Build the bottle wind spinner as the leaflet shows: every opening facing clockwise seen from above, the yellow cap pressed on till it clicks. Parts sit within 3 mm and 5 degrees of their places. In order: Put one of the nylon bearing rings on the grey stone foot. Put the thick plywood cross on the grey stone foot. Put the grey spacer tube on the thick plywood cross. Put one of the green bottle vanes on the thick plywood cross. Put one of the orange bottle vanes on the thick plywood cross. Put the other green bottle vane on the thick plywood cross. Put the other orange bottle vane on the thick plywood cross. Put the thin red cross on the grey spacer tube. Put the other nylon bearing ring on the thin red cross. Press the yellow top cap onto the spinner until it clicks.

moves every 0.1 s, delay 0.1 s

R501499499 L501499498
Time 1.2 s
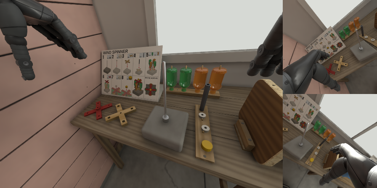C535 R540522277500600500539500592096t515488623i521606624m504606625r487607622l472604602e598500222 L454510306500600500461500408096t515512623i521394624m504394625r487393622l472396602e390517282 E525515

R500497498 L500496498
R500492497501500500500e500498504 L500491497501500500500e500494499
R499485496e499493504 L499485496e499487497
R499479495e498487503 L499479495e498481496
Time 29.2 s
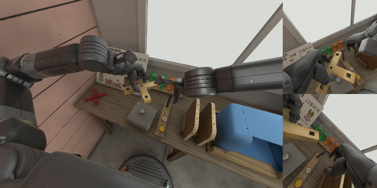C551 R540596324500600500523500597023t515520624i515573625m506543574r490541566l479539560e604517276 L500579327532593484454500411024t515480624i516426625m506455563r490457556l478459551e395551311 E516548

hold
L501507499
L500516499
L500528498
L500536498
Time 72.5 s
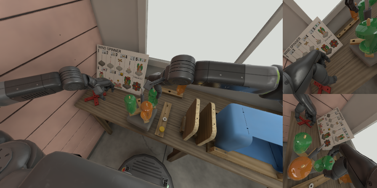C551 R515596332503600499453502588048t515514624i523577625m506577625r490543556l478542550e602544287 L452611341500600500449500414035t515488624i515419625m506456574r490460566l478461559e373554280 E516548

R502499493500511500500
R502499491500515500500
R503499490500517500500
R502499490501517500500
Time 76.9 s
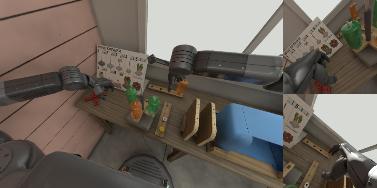C551 R540592344501600498541501591070t515504624i524589625m506589625r490540566l479540559e600538287 L452611341500600500449500414035t515488624i515419625m506456574r490460566l478461559e373553280 E516548

R544511540501506500500
R545511540502506500500
R544511539502506500500
R541512535502506500500
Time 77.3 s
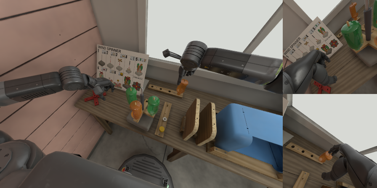C551 R558597360501600499548501588070t515504624i524589625m506589625r490540566l479539560e604542285 L452611341500600500449500414035t515488624i515419625m506456574r490460566l478461559e373553280 E516548

R534514530501505500500
R522517519501503500500
R510518509
R502512501
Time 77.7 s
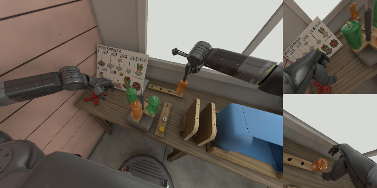C551 R569604371500600499553500585070t515504624i524589625m506589625r490540566l479539560e603546285 L452611341500600500449500414035t515488624i515419625m506456574r490460566l478461559e372553279 E516548

hold
hold
hold
hold
R501508499
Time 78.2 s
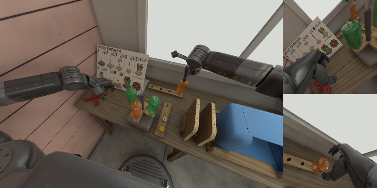C551 R569606371501600500553500585070t515504624i524589625m506589625r490540566l479539560e603548286 L452611341500600500449500414035t515488624i515419625m506456574r490460566l478461559e372553279 E516548

R501517499501500501500
R500523499
R500521499t500504500i500496500m500497500
R500515498t500506500i500494500m500495500
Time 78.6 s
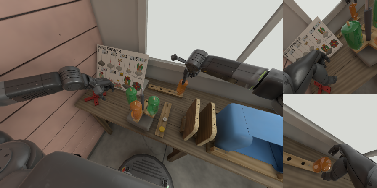C551 R569611371500600501553500585070t515504624i524589625m506589625r490540566l479539560e603551286 L452611341500600500449500414035t515488624i515419625m506456574r490460566l478461559e373553279 E516548

R501509498i500494500
Rt500505500i500494500m500495500
Rt500505500i500495500m500495500
Ri500495500m500495500
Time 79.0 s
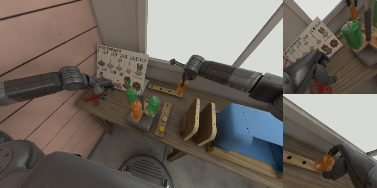C551 R569616371500600501553500585059t515510624i524583625m506584625r490540566l479539560e603553286 L452611341500600500449500414035t515488624i515419625m506456574r490460566l478461559e373553279 E516548

Rt500504500i500495500m500495500
Rt500501500i500499500m500499500
Rt500507500i500498500m500498499r500501499l500501499
Rt500513499i499496500m500496499r500500497l501500497
Rt501516498i499494499m500494498
